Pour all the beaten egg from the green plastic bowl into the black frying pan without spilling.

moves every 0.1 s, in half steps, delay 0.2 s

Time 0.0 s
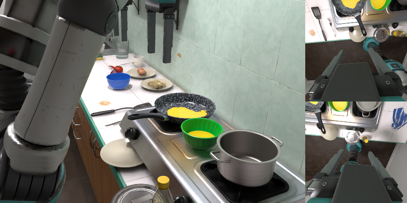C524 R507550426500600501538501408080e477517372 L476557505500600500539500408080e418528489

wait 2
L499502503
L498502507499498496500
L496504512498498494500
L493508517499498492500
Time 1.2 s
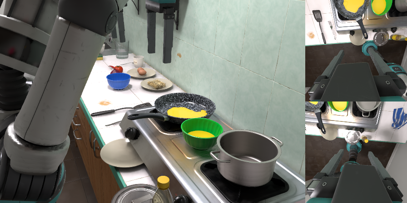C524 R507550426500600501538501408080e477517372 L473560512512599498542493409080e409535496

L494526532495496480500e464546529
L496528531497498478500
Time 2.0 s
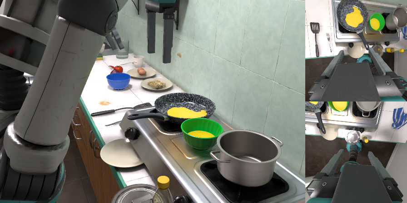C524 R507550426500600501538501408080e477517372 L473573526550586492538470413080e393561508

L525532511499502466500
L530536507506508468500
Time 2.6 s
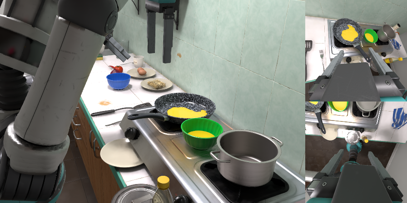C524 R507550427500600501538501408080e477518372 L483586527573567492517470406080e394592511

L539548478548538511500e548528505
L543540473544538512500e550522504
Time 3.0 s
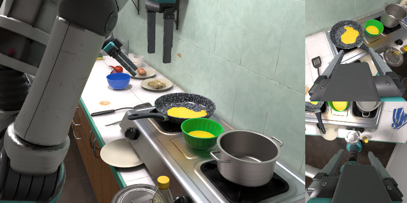C524 R507550426500600500538500408080e477517372 L490596523568573496493501400080e405599512

L567518450516520503500
L570512440507514502500e559498501
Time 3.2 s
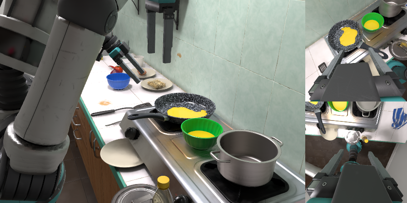C524 R507550426500600501538500408080e477517372 L497599519565576497480513403080e411600513

L570510434501510502500e557490500
L569506430496508499500e554492496
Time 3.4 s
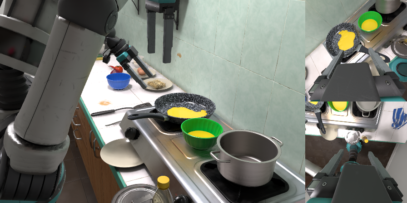C524 R507550426500600501538500408080e477517372 L504601513564577496473517405080e418600513

L566504427496506499500e555488494
L560502427498504501500e552486493
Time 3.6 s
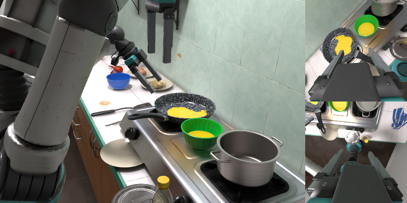C524 R507550426500600501538500408080e477517372 L512602505563577494470517406080e425599512

L554500429500504500500e550482491
L547498433500504500500e544474493
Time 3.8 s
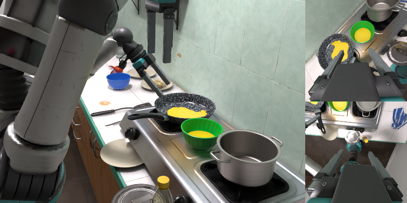C524 R507550426500600500538500408080e477517372 L521602495563578492468516407080e431597511

L542498437502504499500e540472493
L536498443502504499500e540478488
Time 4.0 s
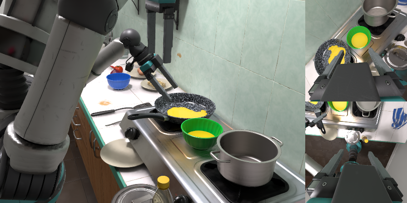C524 R507550426500600500538500408080e477517372 L525602489562578491467516407080e436595510

L531498449504504501500e533476491
Re500502500 L526500453504502501500e530474490
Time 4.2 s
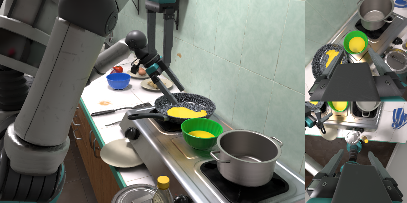C524 R507550427500600501538501408080e477517372 L529602483562578491465517408080e441592509

L520500459504502501500e528478488
Re499496498 L518500466504502501500e522478490
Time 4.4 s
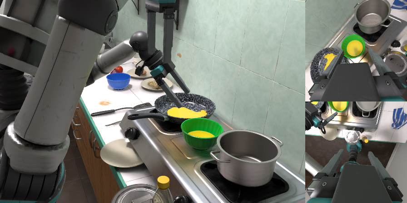C524 R507551426500600501538501408080e477518372 L532602477562578492464518408080e444589508

L514502472504500501500e515480495
L511500477504500501500e514484493
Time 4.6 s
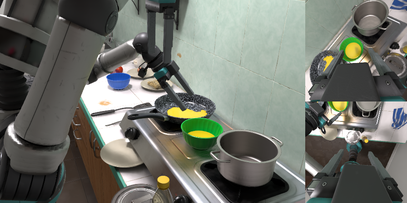C524 R507550426500600500538500408080e477517371 L534602473561579493464520409080e447586507

L509498482504500499500e513486494
L506500487e508490497
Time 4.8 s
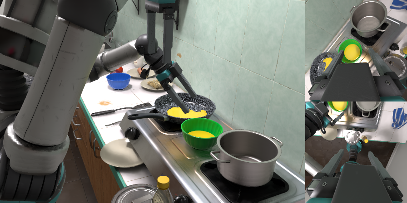C524 R507551426500600501538501408080e477518372 L536602470561579494464521409080e449585506

L504502492502502499500e506494498
L503500497
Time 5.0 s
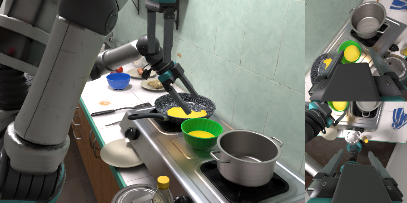C524 R507550426500600501538501408080e477517372 L537602468562579495464523410080e449583505

L501500497500500500500
hold
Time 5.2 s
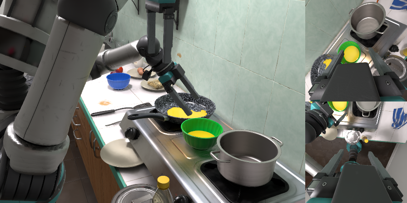C524 R507550426500600501538501408080e477517372 L537602468562579495463523410080e450583505

hold
L501512502
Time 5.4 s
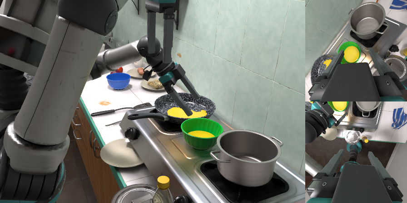C524 R507550426500600501538501408080e477517372 L537602467562579495463523410080e450583505

L503528501500500500491
L504548501
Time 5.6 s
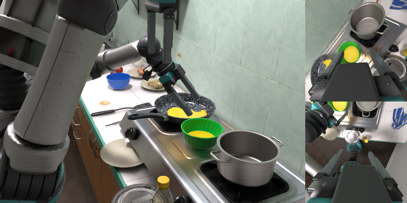C524 R507550426500600501538501408080e477517372 L537603467562579495463523410080e450584505

L507562502500500500486
L507568502
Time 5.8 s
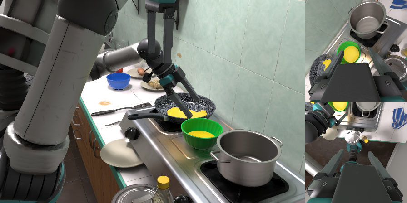C524 R507550426500600501538501408080e477517372 L538608467562579495463523410071e449586506

L509568501500500500487
L511566502
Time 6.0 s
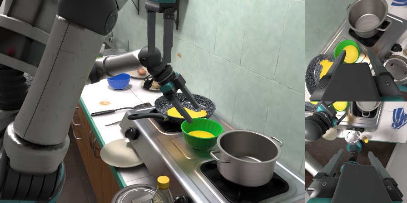C524 R507550426500600501538501408080e477517372 L539613468562579495463523410063e448590506

L512564504500500500482
L514560504
